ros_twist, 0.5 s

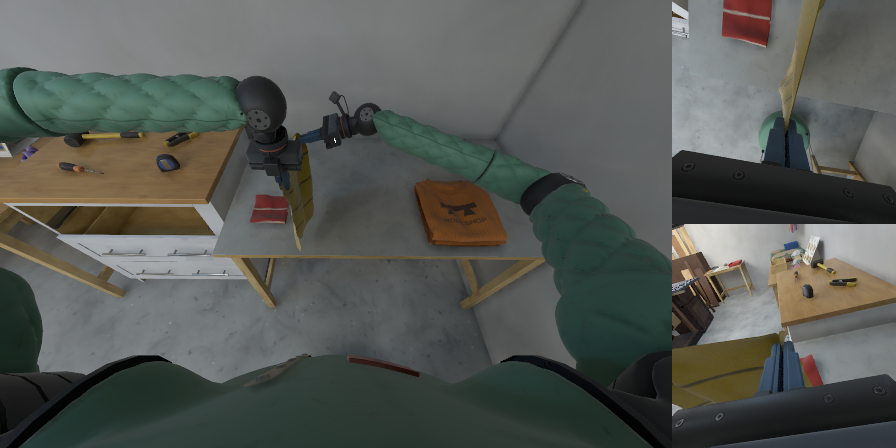R 777 105 1146, 1 95 -31, 100 -1 0, 2. L 563 133 1155, 11 0 -99, -4 -100 0, 2. Base. Head 0 53. Camera 140 2 1553, 60 0 -80, 0 -100 0

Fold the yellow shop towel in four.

right_twist: {linear: {x: 0.025, y: -0.114, z: -0.007}, angular: {x: 0.00, y: 0.00, z: 0.00}}
right_gripper: {position: 0.000}
left_twist: {linear: {x: 0.098, y: 0.022, z: 0.053}, angular: {x: 0.00, y: -0.01, z: -0.47}}
left_gripper: {position: 0.000}
cmd_vel: {linear: {x: 0.000, y: 0.000}, angular: {z: 0.000}}
head: {pan: 0.00, tilt: 0.00}
